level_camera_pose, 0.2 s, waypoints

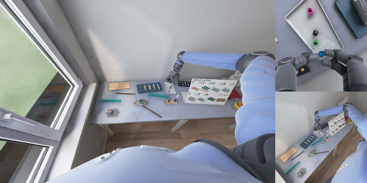R 401 806 756, 6 99 10, -79 -1 61, 7, tips 0 -17 158, 15 15 161, -15 11 158. Camera 845, 0 79 61, 100 0 0
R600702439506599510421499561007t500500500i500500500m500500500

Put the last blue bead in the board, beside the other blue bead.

R595695435507598519418495557000t500504497i500494497
